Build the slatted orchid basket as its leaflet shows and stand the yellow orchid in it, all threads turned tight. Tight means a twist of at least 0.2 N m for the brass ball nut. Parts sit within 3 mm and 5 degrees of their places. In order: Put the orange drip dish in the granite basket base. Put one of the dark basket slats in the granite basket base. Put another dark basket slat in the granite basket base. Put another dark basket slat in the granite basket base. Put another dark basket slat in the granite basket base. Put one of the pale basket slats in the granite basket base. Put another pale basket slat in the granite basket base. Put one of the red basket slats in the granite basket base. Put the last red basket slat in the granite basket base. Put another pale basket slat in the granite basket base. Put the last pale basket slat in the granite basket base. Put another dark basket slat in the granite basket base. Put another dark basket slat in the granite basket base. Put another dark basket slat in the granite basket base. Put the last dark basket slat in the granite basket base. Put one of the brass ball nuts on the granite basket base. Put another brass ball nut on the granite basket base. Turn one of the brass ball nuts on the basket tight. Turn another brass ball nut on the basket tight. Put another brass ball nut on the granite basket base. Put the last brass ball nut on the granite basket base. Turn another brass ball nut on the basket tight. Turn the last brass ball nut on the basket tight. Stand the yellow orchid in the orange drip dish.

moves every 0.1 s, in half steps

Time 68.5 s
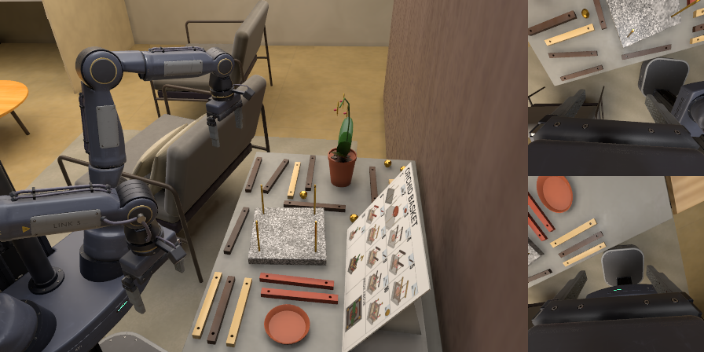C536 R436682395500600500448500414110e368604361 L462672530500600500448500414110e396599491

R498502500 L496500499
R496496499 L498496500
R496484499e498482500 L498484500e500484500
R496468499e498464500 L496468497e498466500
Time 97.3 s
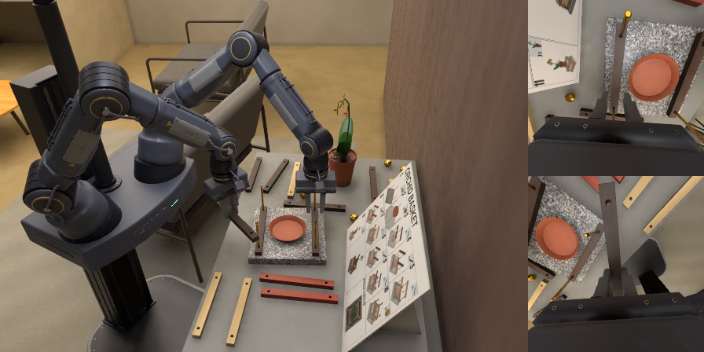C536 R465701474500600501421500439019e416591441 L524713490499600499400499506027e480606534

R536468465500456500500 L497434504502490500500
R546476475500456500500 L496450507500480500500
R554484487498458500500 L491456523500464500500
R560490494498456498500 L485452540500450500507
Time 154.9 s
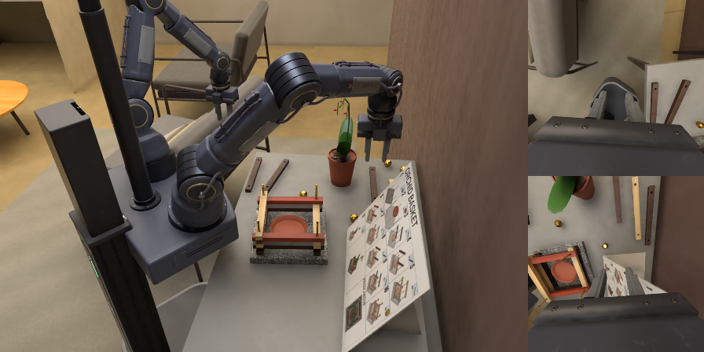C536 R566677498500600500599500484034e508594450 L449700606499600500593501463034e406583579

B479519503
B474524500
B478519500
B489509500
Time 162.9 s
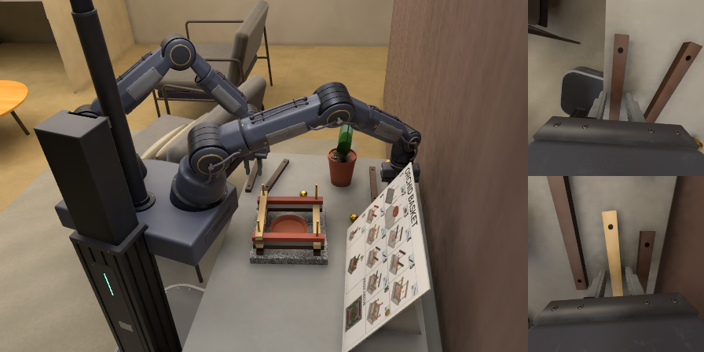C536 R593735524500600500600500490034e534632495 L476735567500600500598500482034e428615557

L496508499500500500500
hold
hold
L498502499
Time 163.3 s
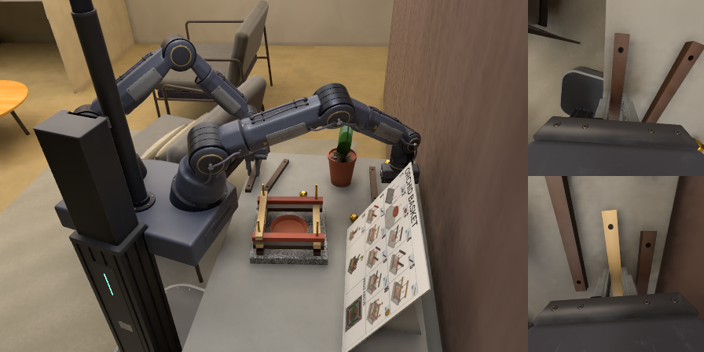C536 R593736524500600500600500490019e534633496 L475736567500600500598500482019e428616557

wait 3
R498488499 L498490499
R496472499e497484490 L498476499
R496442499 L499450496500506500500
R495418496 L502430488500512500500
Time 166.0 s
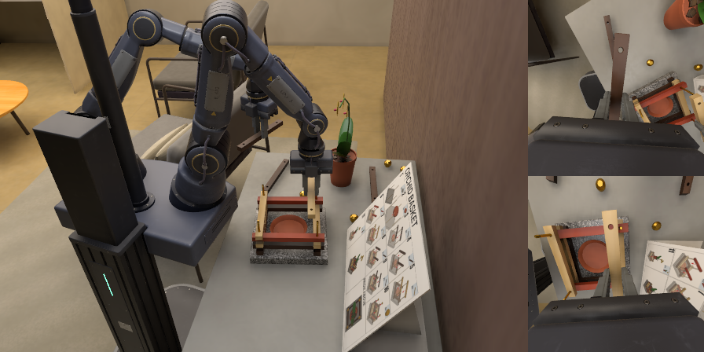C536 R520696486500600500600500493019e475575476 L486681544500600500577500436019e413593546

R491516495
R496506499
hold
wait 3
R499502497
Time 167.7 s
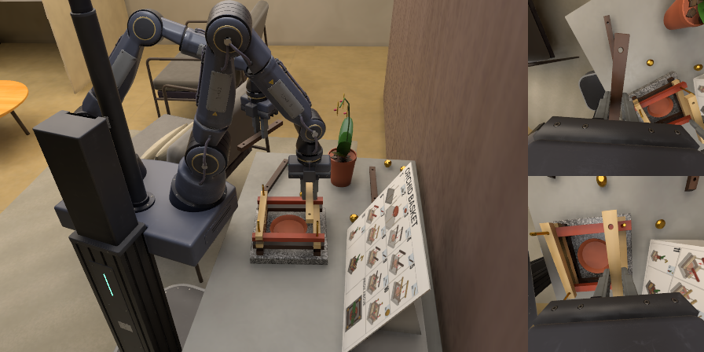C536 R520698485500600500600500493019e476575476 L486681544500600500577500436019e413593546

R524504498
R525506500
R517506500
R507506498
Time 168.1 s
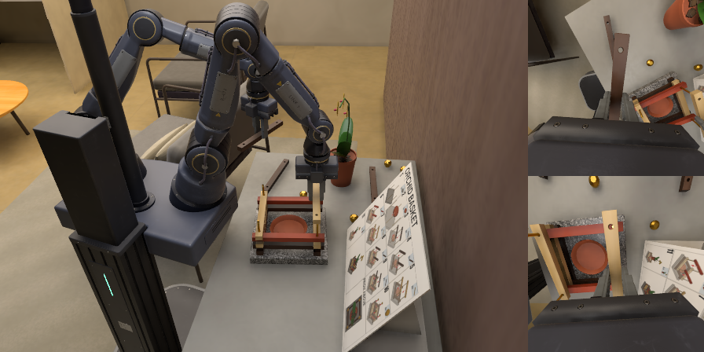C536 R524699485500600500600500493019e481577476 L486681544500600500577500436019e413593546

R501508498
R498512499
R498514499
hold
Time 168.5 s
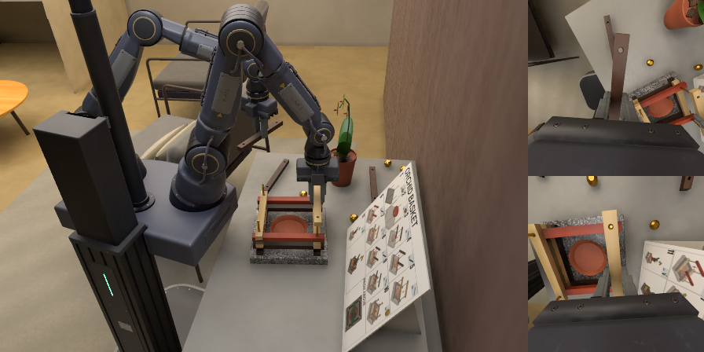C536 R525701485500600500600500493019e483577476 L486681544500600500577500436019e413593546

hold
hold
Le500504513
Le499510534
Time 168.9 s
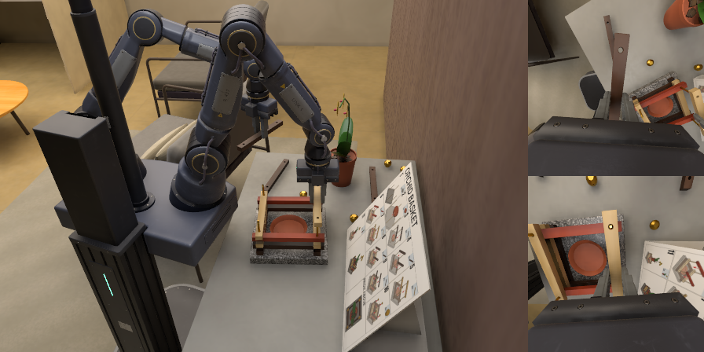C536 R525701485500600500600500493019e483578476 L486681544500600500577500436019e413593547

L498502499e499516546
Le499520551
Le499524552
Le499528551
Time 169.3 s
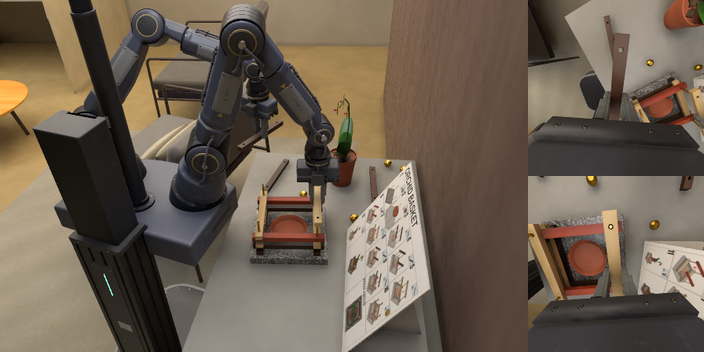C536 R525701485500600500600500493019e484577476 L486681544500600500577500436019e413597557

Le500532549
Le503534546
Le503536546
Le504540544
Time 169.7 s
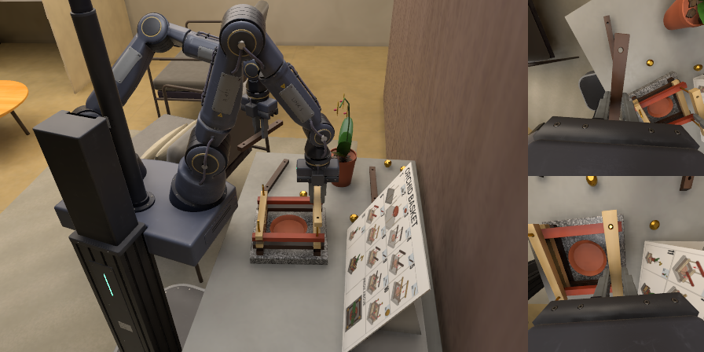C536 R525701485500600500600500493019e483577476 L486681544500600500577500436019e413605567

Le507546541
Le507544536
hold
hold
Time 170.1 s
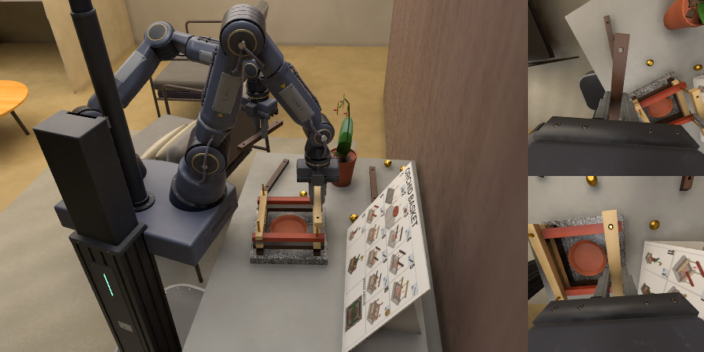C536 R525701485500600500600500493019e484577476 L486681544500600500577500436019e414613575

R496502499
hold
hold
R498534499
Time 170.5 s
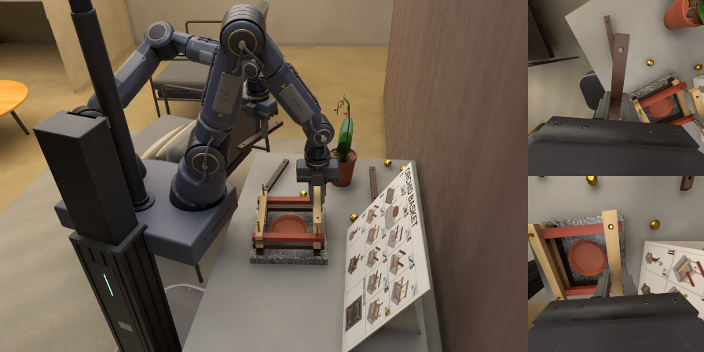C536 R525702485500600500600500493019e484577476 L486681544500600500577500436019e414613574

R498564499
R498564499
R498544499500500500510
R498524499500500500508e519514494
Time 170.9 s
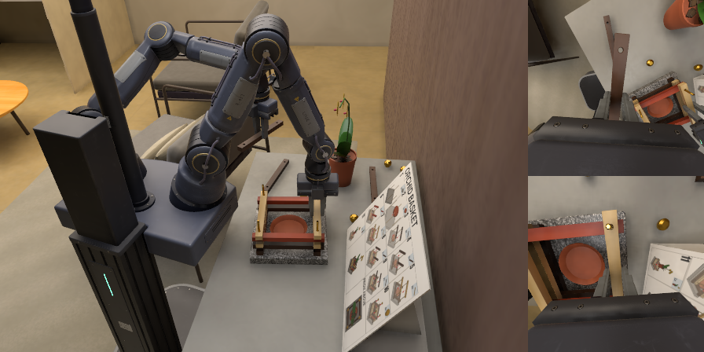C536 R525714485500600500600501493019e496583476 L486681544500600500577500436019e414613574

R498510499
hold
L499498497
R498488499 L502494488500504500500
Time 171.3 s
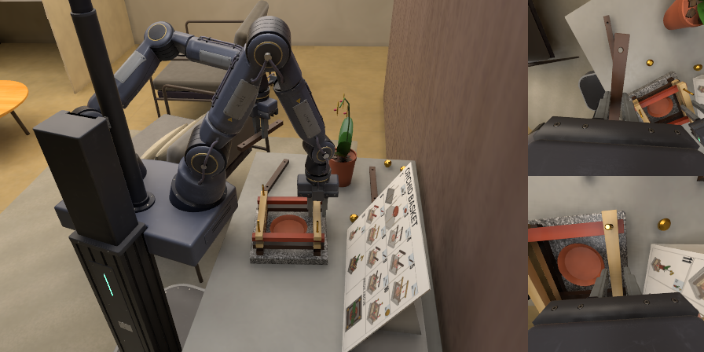C536 R525714485499600500600501493027e497584475 L486681544500600500577500436019e414613574

R498472499 L508488475500510500500
R499450497 L518476453500522500500
R507432498500502500500 L528468431500534500500
R531422496500504500500 L538468409501546498500e551510439
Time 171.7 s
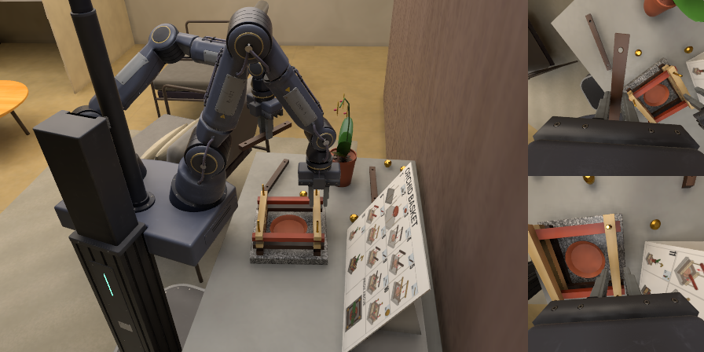C536 R526704485500600500600500492027e487579475 L490676535500600500566500425019e419612568

R557420494500504500500 L545480395501554498500
R580420494500504500500 L549506390501556498500
R591424493500506500500 L545532393500554500500
R587430494 L537556411500552500500
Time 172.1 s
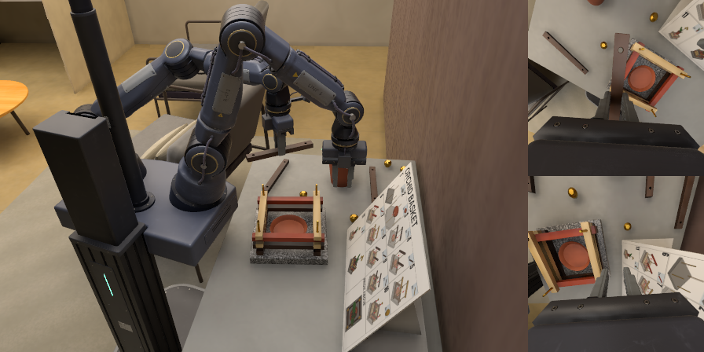C536 R544685483500600500599500488027e483577476 L502678510499600500527500404019e432618551

R574440494500504500500 L529570429501548498500
R552458497 L518578453499542497500e528548467
R530476498 L512578472499538497500e522548486
R513490498 L505564487498526499500
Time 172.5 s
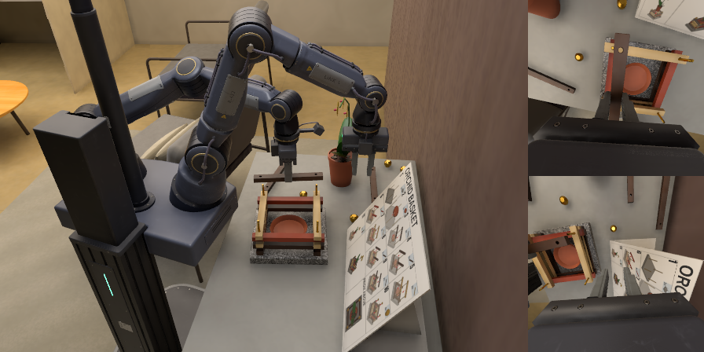C536 R555677483500600500599500487027e487579476 L506694501500600500497500400019e439629543

L499540496500514500500
R498500499 L496520499
hold
hold
hold
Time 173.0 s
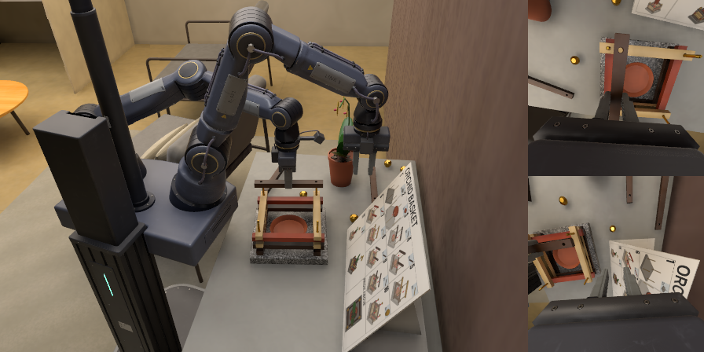C536 R555677483500600500599500487027e487579476 L506697501500600500493500400019e440632543

hold
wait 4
L500502513
L502504524
L502506526
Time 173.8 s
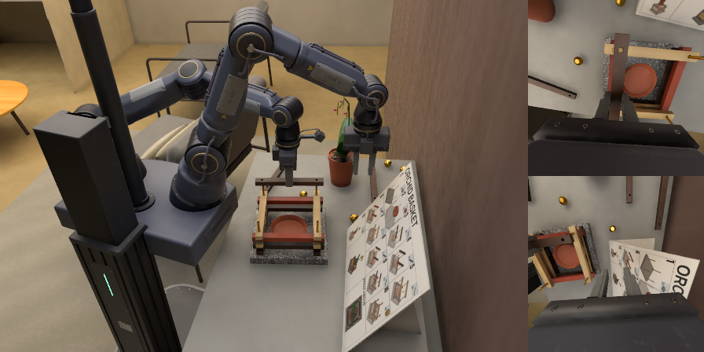C536 R555677483500600500599500487027e487579476 L506698504500600500493500400019e439632544

L500508519
L499510510502500501500
L497512503
L497514497
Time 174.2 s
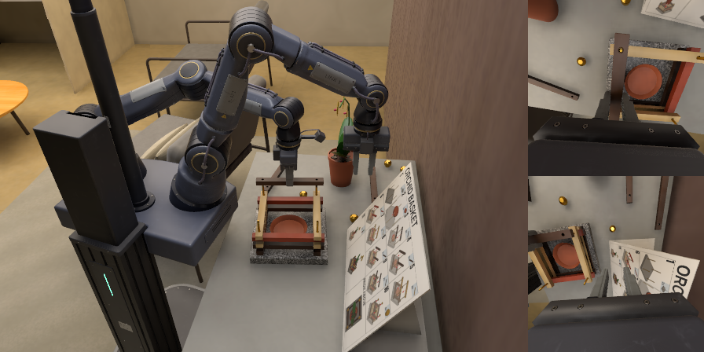C536 R555677483500600500599500487027e487579476 L507700506499600501493500400019e439633545

L497514497
hold
hold
hold
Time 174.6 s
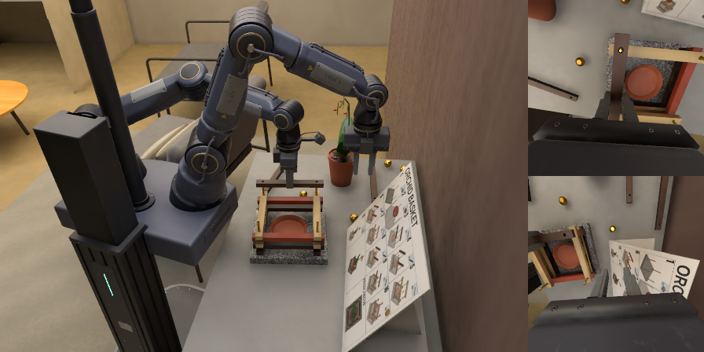C536 R555677483500600500599500487027e487579476 L507701506500600501493500400019e440633545

L497536501
L498566499500500500510
L498556499500500500508
R499502497500502500500
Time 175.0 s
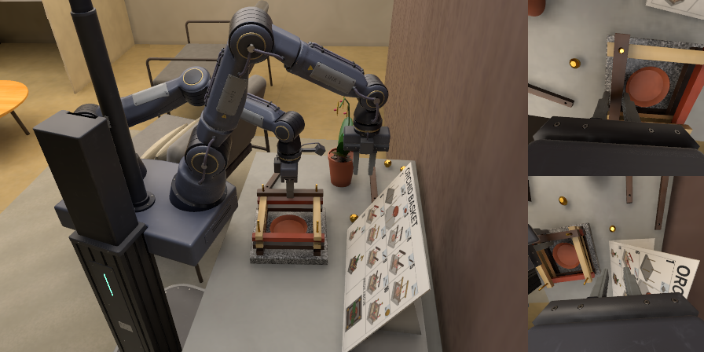C536 R555677483500600500599500487027e487579476 L507710506499600500493500400028e441637545

hold
R496500499
hold
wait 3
L496490499
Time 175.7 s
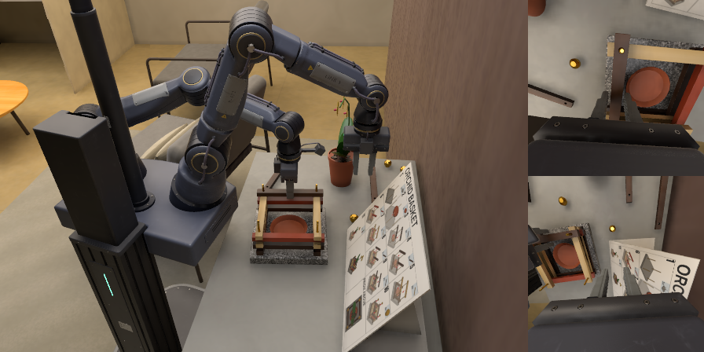C536 R555677483500600500599500486027e487579476 L507710506499600500493500400027e441637545

L496478499e497494501
L498462495501500498500
L500456487499500496473
L502468465499500491500
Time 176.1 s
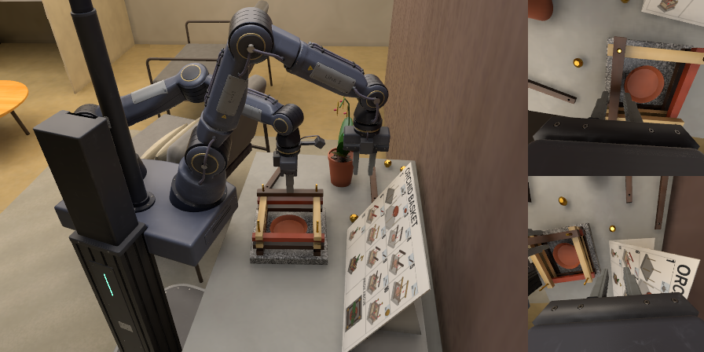C536 R555677483500600500599500486027e487579476 L507703505501600500493500400027e440634545

L504486444498500487500
L506500426500500483500
L509508425498500480500
L509524437497500484500
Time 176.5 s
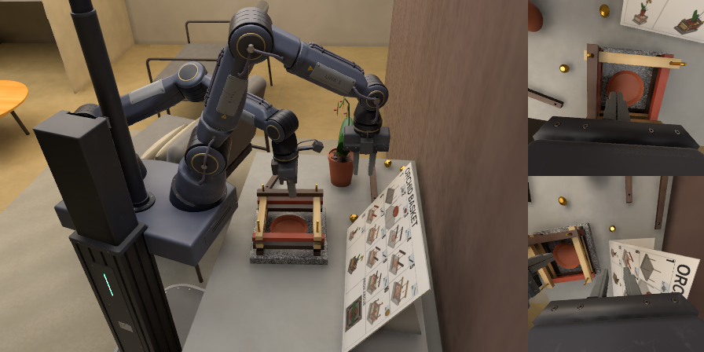C536 R555677483500600500599500486027e487579476 L509702491512599500493500400000e440631539

L507542460498500489500e508520482
L507566481e513538487
L505580491e513546487
L505582498e510546489
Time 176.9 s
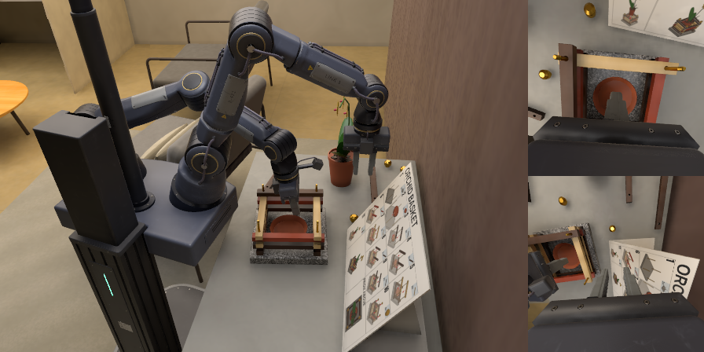C536 R555677483500600500599500486027e487579476 L511714486517599499493500400000e443638535

L504578499e508542488
L502558501e508532488
L500536500e504522493
L504516499
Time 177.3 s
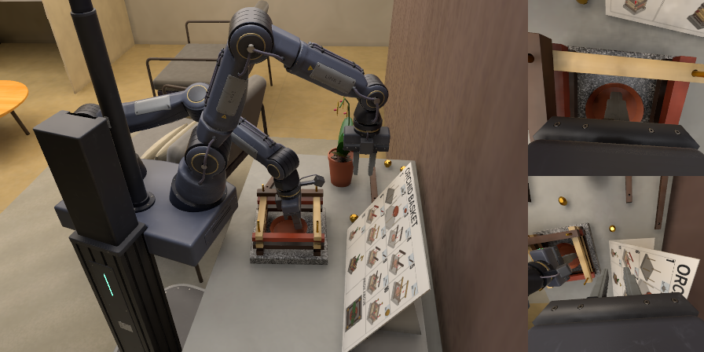C536 R555677483500600500599500486027e487579476 L512727485517599499493500400000e444646534

L509506499
L511500498
L509500499
L504500499
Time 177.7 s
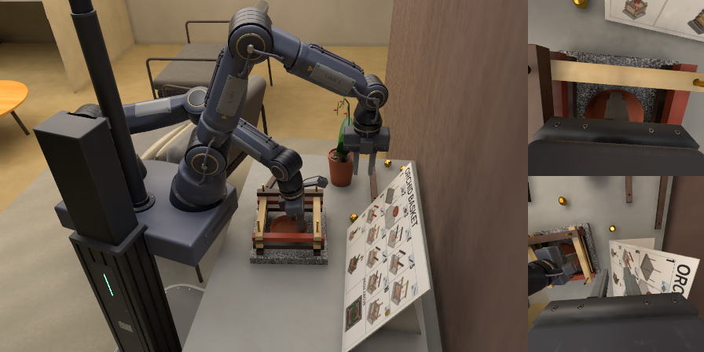C536 R555677483500600500599500486027e487579476 L514727485517599499493500400000e444647531

L500502500
hold
hold
hold
L497488501
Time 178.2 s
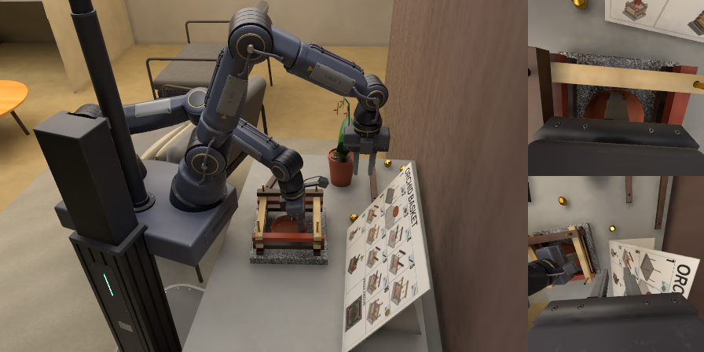C536 R555677483500600500599500486027e487579476 L515728485517599498493500400000e444648531

L498470506
L499444510
L497422514
L496404518e490448518
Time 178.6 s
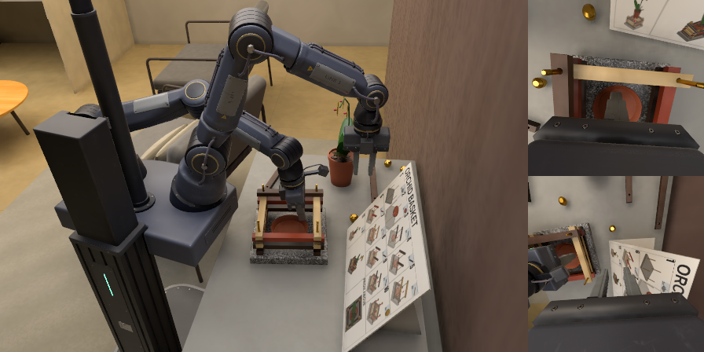C536 R555677483500600500599500486027e487579476 L515716487517598498493500400000e443641534

R496500501 L495404521e490452518
R487494502 L494426523502498501500e488462515
R475484506 L492450529501492503500
R453466513 L486474554499478504500
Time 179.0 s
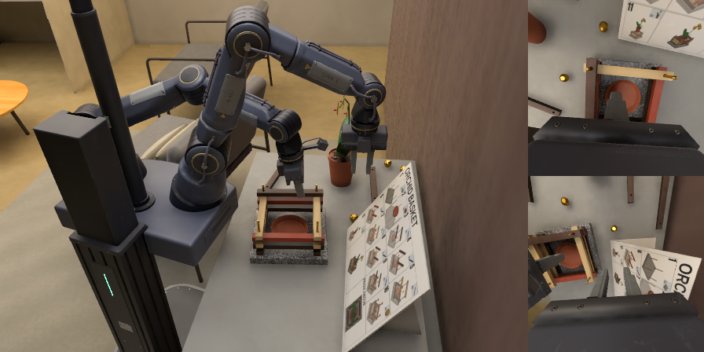C536 R553676483500600500599500486027e485578476 L514701492517599499494500400000e441632538

R431450521 L478496583499462504534
R414436529 L470514606500452506500
R407430536 L467524615499446508500
R408424545e396486500 L467528622497442508500e473500573
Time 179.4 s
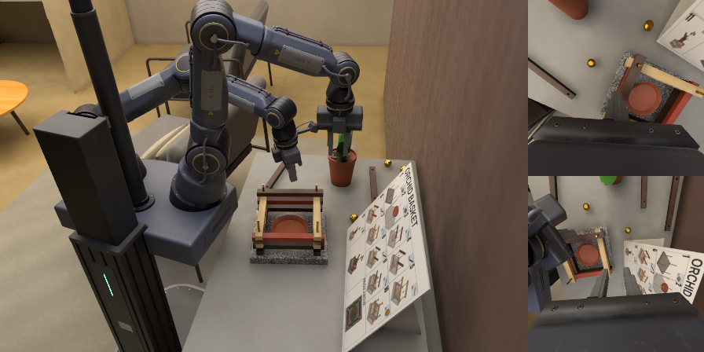C536 R536662490500600500599500486027e465573475 L509701514512599503529500404000e436628552

R414424553e407494500 L467530620497444508500e471506572
R429428564e434500496 L467530620497444508500e468506567
R449432575 L467530622496442507500e467506565
R485446586 L467532615494442506500e467508560
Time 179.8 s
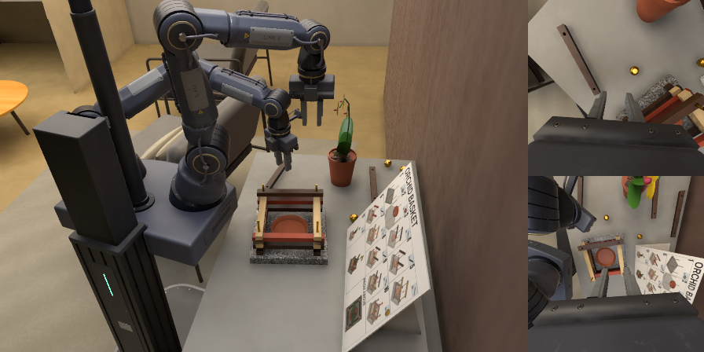C536 R522646503500600500599499486027e450572475 L502707540505600504566500425034e429630567

R519460593 L468536612494444504500e466510556
R553472597 L472544598496448505500e474520546
R576484592 L478548575497458503500
R593490587 L486544546497472503500
